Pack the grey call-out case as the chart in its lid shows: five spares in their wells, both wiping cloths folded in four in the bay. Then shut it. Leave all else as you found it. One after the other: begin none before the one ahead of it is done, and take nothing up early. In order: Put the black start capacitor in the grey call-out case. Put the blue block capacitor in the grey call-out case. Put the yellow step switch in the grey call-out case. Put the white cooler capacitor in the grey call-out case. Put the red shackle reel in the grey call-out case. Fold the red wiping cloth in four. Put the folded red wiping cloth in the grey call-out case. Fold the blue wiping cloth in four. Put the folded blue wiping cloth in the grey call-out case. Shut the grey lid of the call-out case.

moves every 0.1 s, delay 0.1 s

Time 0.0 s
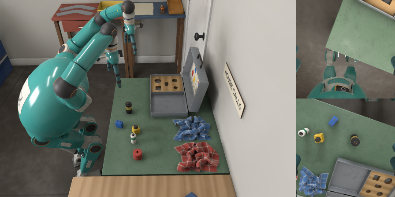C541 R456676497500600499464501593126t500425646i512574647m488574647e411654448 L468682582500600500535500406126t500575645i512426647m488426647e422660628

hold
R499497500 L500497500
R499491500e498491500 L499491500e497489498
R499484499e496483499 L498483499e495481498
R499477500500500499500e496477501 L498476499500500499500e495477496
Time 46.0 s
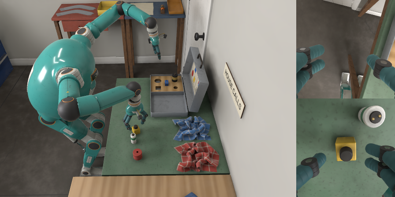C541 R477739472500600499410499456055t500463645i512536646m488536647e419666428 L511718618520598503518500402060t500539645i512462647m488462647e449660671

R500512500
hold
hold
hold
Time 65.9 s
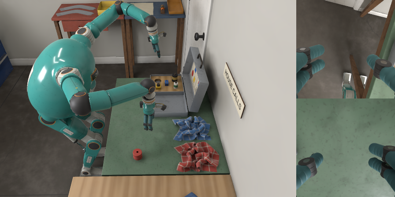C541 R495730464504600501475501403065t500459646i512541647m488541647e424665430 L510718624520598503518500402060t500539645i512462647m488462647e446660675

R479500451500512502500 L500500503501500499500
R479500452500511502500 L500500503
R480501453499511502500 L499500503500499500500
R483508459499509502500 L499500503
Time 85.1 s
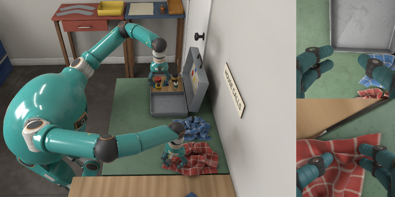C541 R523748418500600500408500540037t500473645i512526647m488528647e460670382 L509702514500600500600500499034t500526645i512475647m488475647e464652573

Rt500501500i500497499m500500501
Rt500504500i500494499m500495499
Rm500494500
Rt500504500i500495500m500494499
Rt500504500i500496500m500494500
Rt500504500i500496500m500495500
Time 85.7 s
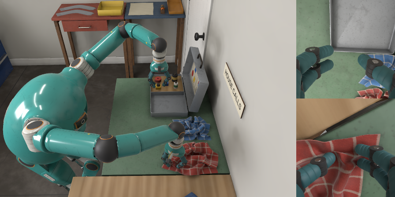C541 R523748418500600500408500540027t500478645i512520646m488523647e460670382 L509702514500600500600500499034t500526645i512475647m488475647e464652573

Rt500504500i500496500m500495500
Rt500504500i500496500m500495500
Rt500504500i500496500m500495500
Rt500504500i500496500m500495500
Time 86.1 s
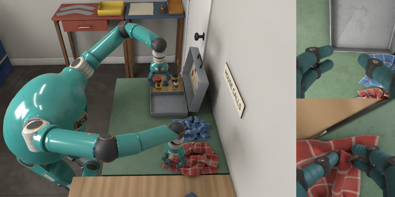C541 R523749418500600500408500540018t500482645i512516646m488518647e460670382 L509702514500600500600500499034t500526645i512475647m488475647e464652573

R500501500t500504500i500496500m500495500
Rt500504500i500496500m500495500
Rt500504500i500496500m500495500
Rt500504500i500495500m500495500
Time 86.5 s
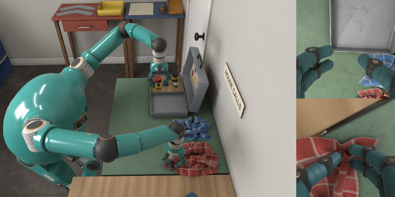C541 R523749418500600500408500540008t500487645i512511646m488512646e460670382 L509702514500600500600500499034t500526645i512475647m488475647e464652573

Rt500505500i500495500m500495500
Rt500505500i500495500m500495500
Rt500505500i500495500m500495500
Rt500505500i500494500m500495500
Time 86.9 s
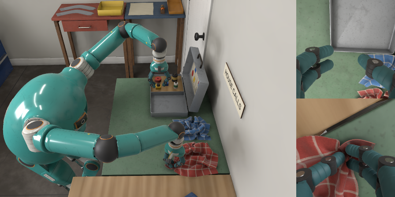C541 R523748418500600500408500540000t500491646i512508647m488507647e460670382 L509702514500600500600500499034t500526645i512475647m488475647e464652573

Rt500506500i500493500m500495500
Rt500502499i500496499m500496499
Rt500507497i500494497m500495498
Rt500511495i500491496m500491496
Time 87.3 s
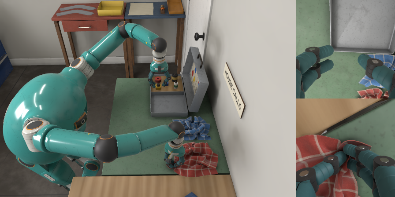C541 R523748418500600500408500540000t500492647i512504648m488505648e460670382 L509702514500600500600500499034t500526645i512475647m488475647e464652573

Rt500512495i500491496m500491496
hold
hold
hold
R500494500t500510495i500497498
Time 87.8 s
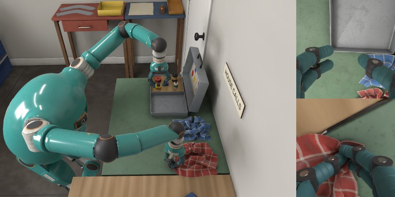C541 R523748418500600500408500540000t500494646i512500646m488506647e460670382 L509702514500600500600500499034t500526645i512475647m488475647e464652573

R499485500t500500498i500506500m500500498e498488502
R496480501500498500500t500486499i500517501m500513499e495486498
R491479502500495500500t500483499i500522501m500518499e494487494
R483478502500491500500t500480500i500521501m500520500e490484488
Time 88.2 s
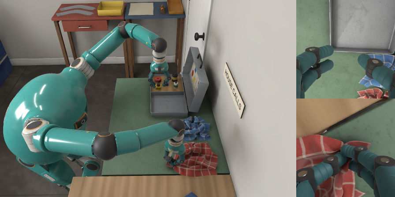C541 R522743418500600500408500539000t500491645i512504646m488508646e459666382 L509702514500600500600500499034t500526645i512475647m488475647e464653573

R475475503500486500500t500488500i500514500m500512500
R471477503500484501500i500508500
R471476503500484501500
R470476503500484501500
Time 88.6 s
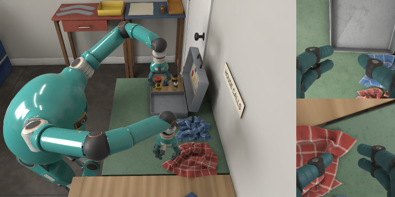C541 R513733419501600500402501521036t500473645i512525646m488526646e454659376 L509702514500600500600500499034t500526645i512475647m488475647e464652573

R471477504500485501500
R482486502500491501500
hold
R500500500
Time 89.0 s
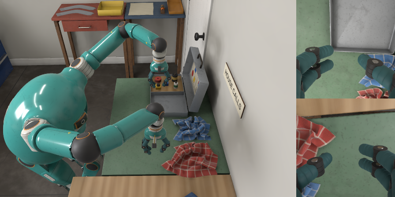C541 R502724421500600500400500501037t500472645i512527646m488526646e448653370 L509702514500600500600500499034t500526645i512475647m488475647e464652573

hold
R502501500500502500500m500501500
R511508498500513500500
R520516495500525500500
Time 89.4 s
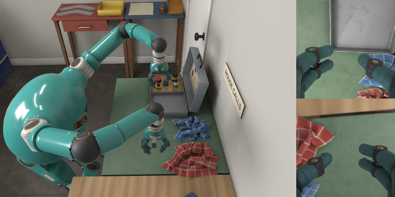C541 R502724421500600500400500502037t500472645i512527646m488526646e448654371 L509702514500600500600500499034t500526645i512475647m488475647e464652573

R524519494500531500500e510508511
R524519494500531499500e510507512
R524518495500531499500
R522519495501530499500
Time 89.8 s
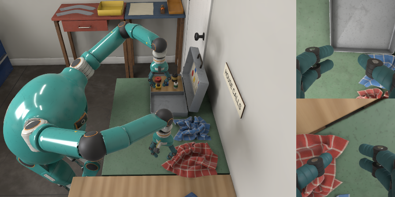C541 R513732418500600500412500548038t500472645i512527646m488527646e454658377 L509702514500600500600500499034t500526645i512475647m488475647e464652573

R517522496500522499500
R511523497500513500500
R505522499500506500500
R501521499
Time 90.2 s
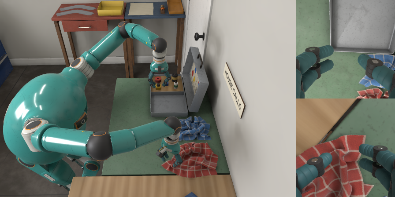C541 R519741416499600500429499570038t500472645i512527646m488527646e457663379 L509702514500600500600500499034t500526645i512475647m488475647e464652573

R500518500
R500513500
R500506500
R500502500
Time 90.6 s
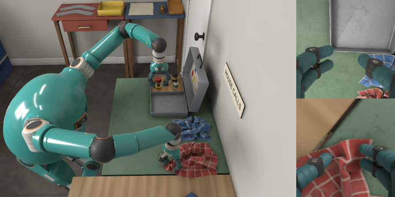C541 R519748416500600500430500571038t500472645i512527646m488527646e458667380 L509702514500600500600500499034t500526645i512475647m488475647e464652573

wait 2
Rt500504500i500496500m500496500
hold
Rt500504500i500496500m500496500
Rt500504500i500496500m500496500
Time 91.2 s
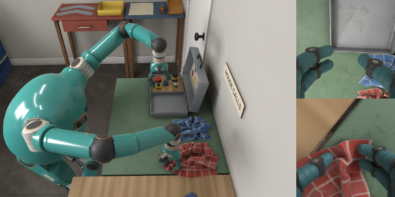C541 R519749416500600500430500571031t500475645i512523646m488524646e458667379 L509702514500600500600500499034t500526645i512475647m488475647e464652573

Rt500504500i500496500m500496500
Rt500504500i500496500m500496500
Rt500504500i500496500m500496500
Rt500504500i500496500m500496500
Rt500504500i500496500m500496500
Rt500504500i500496500m500496500
Rt500504500i500496500m500496500
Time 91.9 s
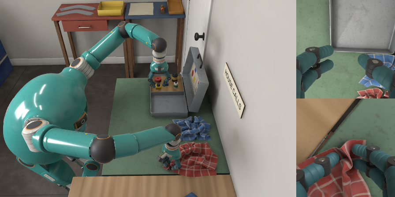C541 R519749416500600500430500571014t500484645i512515646m488516646e458667379 L509702514500600500600500499034t500526645i512475647m488475647e464652573

Rt500504500i500496500m500496500
Rt500504500i500496500m500496500
Rt500504500i500496500m500496500
Rt500504500i500496500m500496500
Rt500504500i500496500m500496500
Rt500504500i500496500m500496500
Rt500504500i500496500m500496500
Rt500504500i500496500m500495500
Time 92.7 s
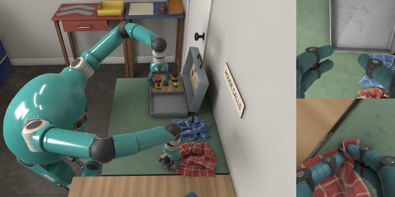C541 R519749416500600500430500571000t500491645i512508646m488509646e458667379 L509702514500600500600500499034t500526645i512475647m488475647e464652573

Rt500505500i500495500m500495500
Rt500501500i500495500m500495500
Rt500500499i500494499m500494499
Rt500502499i500496499m500495499
Rt500507498i500496498m500496498
Rt500510496i500494497m500494497
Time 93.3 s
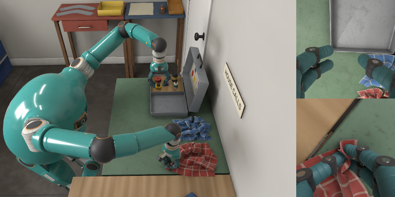C541 R519748416500600500430500571000t500491646i512506647m488505647e458667379 L509702514500600500600500499034t500526645i512475647m488475647e464652573

Rt500512495i500493496m500493496
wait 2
R499494500
R498486500 L500501497
R492481500500498500500 L500505479
R483484499500496500500 L500510460
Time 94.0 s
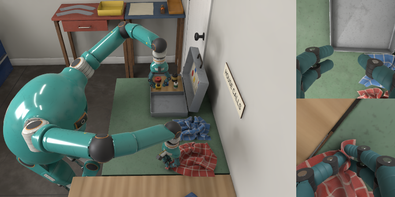C541 R518745416500600500430500571000t500492646i512506647m488505647e457665379 L509702512500600500600500500034t500526645i512475647m488475647e464652572

R473490497500493500500 L500513451
R465496497500491500500e483486479 L500513450
R461497498500490500500e481485479 L500513451
R459497498500490501500 L500512451
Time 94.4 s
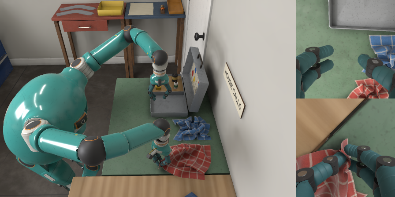C541 R506741416501600500422500563000t500492646i512506647m488505647e451659372 L508707491500600500600500499034t500526645i512475647m488475647e472652559

R460498498500489501500 L500512452e514500460
R461499498500489501500 L500513452e512501458
R460498498500490501500 L500513451e510503457
R462498498500491500500 L500512454
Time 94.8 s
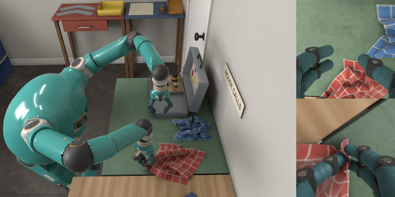C541 R486739415500600500412500548000t500492646i512506647m488505647e441654361 L508714467500600500600500499034t500526645i512475647m488475647e479653536

R477499498500494500500 L500507472
R493499499 L500502491
hold
R500500501500500501500
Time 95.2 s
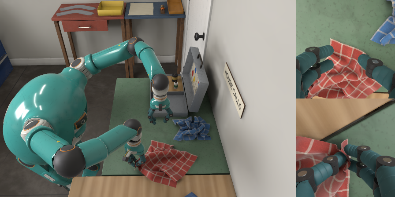C541 R480739415501600500410500543000t500492646i512506647m488505647e438653358 L508715460500600500600500499034t500526645i512475647m488475647e480654529

hold
hold
hold
hold
L498517491500508500500i500499500m500499500
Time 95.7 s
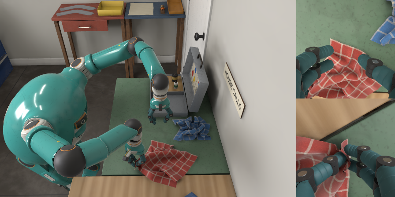C541 R480739415500600500410500543000t500492646i512506647m488505647e438654359 L508715460500600500600500499034t500526645i512475647m488475647e480654530

L495534481500515500500
L494541477500517500500
L495539479500517500500
L496535486500512500500
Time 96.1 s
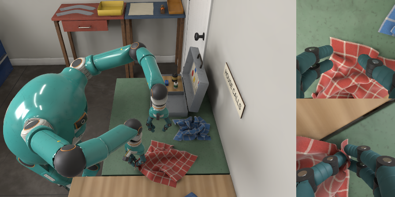C541 R480739415500600500410500543000t500492646i512506647m488505647e438654359 L506727454500600500598500482035t500526645i512474647m488474647e483660524

L498530492500507499500
L499526496
L499523499
L500518500
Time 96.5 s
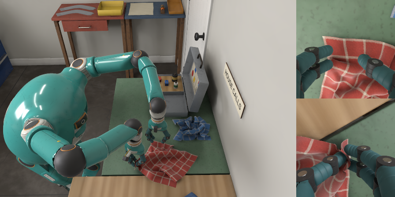C541 R480739415500600500410500543000t500492646i512506647m488505647e438654359 L505741449500600501595500470035t500526645i512474647m488474647e485668519

L499512500
L500506500
hold
Li500499500
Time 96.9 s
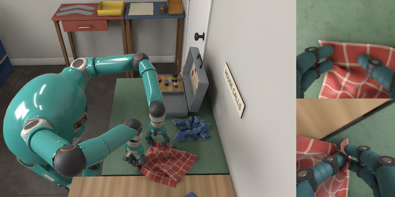C541 R480739415500600500410500543000t500492646i512506647m488505647e438654359 L505746449500600500595500470034t500526645i512475647m488475646e485671519

L500503500500500500500m500499501
Lt500501500
Lt500497500i500504500m500503501
Lt500496500i500505500m500504500
hold
L501502500t500496500i500505500m500504500
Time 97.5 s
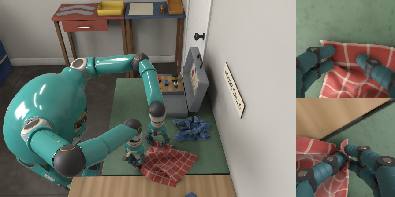C541 R480739415500600500410500543000t500492646i512506647m488505647e438654359 L505746449500600500595500469029t500524645i512478647m488476646e485671519

Lt500496500i500505500
Lt500496500i500505500m500503501
Lt500496500i500505500m500503501
Lt500496500i500505500m500504500
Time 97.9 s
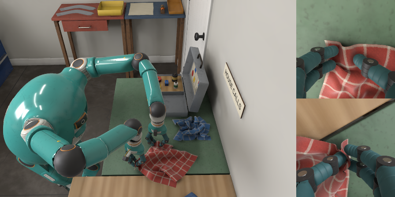C541 R480739415500600500410500543000t500492646i512506647m488505647e438654359 L505746449500600500595500469021t500519645i512483647m488479646e485671519

Lt500496500i500505500m500504500
Lt500496500i500505500m500504500
Lt500496500i500505500m500504500
Lt500496501i500505500m500504501
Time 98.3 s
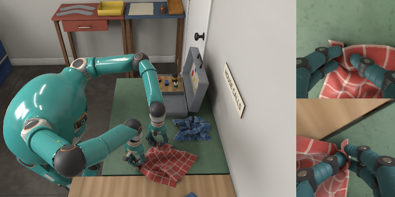C541 R480739415500600500410500543000t500492646i512506647m488505647e438654359 L505746449500600500595500469012t500514645i512488647m488482646e485671519

Lt500496501i500505500
Lt500495500i500505500m500504501
Lt500494500i500505500m500505500
Lt500494500i500506500m500505500
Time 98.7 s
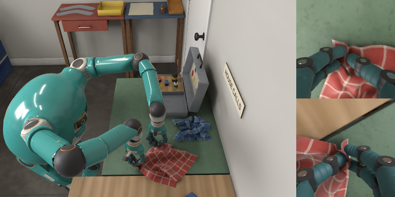C541 R480739415500600500410500543000t500492646i512506647m488505647e438654359 L505746449500600500595500469003t500509646i512493647m488486647e485671519

Lt500494500i500506500m500505500
Lt500498499i500502499m500505500
Lm500505500
R501500500 Lm500505500
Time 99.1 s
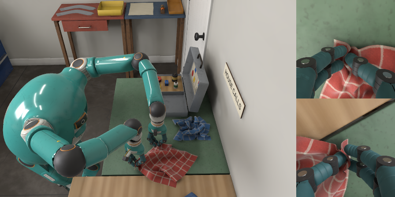C541 R480739415500600500410500543000t500492646i512506647m488505647e438654359 L505745449500600500595500470000t500508647i512493648m488491647e485670519

Lm500506500
hold
Lt500495498i500504498m500502499
Lt500492497i500507498m500504498
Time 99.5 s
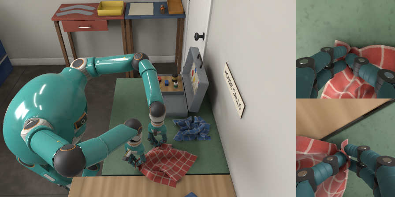C541 R480739415500600500410500543000t500492646i512506647m488505647e438654359 L505746449500600500595500469000t500508646i512493647m488495647e485670519

R502497500500499500500 L501499501t500489495i500509496m500505497
R506485500500496500500 L501486501
R512473501500493500500 L501472502
R518465502500488500500 L501462506500498500500e495478507
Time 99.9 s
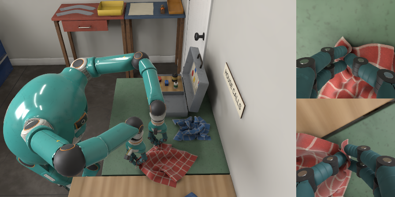C541 R483733415500600500407500538000t500492646i512506647m488505647e437652359 L506740450500600500595500470000t500507646i512494647m488495646e485667520

R523463503500485500500 L503459511500497500500e494476510
R525462503500484500500 L504457514500497500500
R526462503500483500500e507491515 L504457517500496500500
R527462503500483500500e509490518 L505455519500496500500
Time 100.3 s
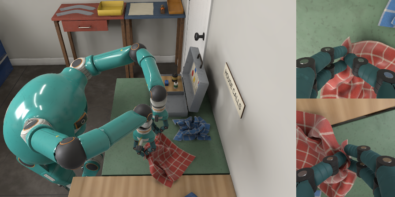C541 R494716416500600501401500515000t500492646i512506647m488505647e440648364 L507721455501600500597499474000t500507646i512494647m488495646e482658526

R528462503500484500500 L505455521501496501500
R529463502500484500500 L506455521500496501500
R523469502500484500500 L504459522500496500500
R506483503499488500500 L497466521501496500500
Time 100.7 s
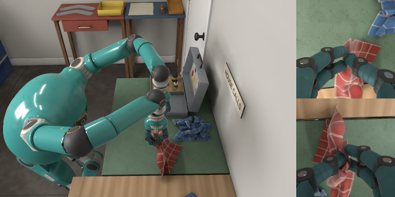C541 R504702416500600501400500494000t500492646i512506647m488505647e444646371 L509704463500600499598500479000t500507646i512494647m488495646e479651531

R488497503499492499500 L487478518501497500500
R474509502 L474497510500498500500
R466517501 L465514504
R464522501e484500480 L462521502e495498515
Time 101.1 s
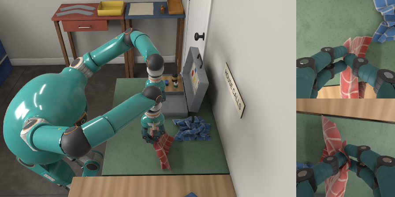C541 R496703418501600500401501483000t500492646i512506647m488505647e440645367 L499699470501600500599499483000t500507646i512494647m488495646e476647541

R465524501e485500483 L462523503
R467527501 L463526502
R469529501 L466529501
R470531500500500501500 L467531501
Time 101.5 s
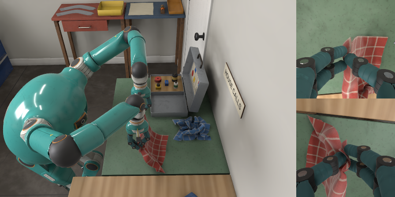C541 R483713419501600500401501483000t500492646i512506647m488505647e436646362 L485709471501600500599499483000t500507646i512494647m488495646e475647545

R470531500 L467532502
R470531501 L467532502500500501500
R470531501500500500500 L467532501
R470531501 L467532501e505505491
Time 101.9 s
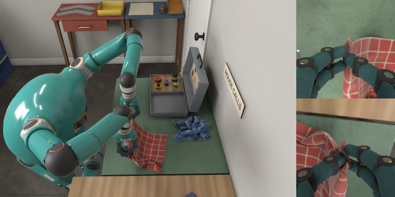C541 R467728419501600500401500483000t500492646i512506647m488505647e433651356 L469725472501600500599499484000t500507646i512494647m488495646e477650544

R471531500 L469531501e505504489
R476530500e502507498 L473531501
R483528500 L480530501
R495524500 L493525501
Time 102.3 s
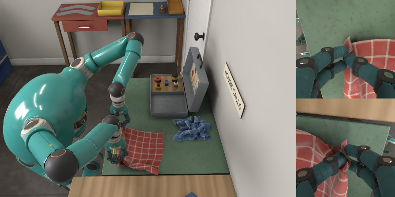C541 R457741420500600500401500483000t500492646i512506647m488505647e433654354 L457739472501600500599499484000t500507646i512494647m488495646e479654538

R503519500 L502519501
R504510500 L503510500
L501503500
hold
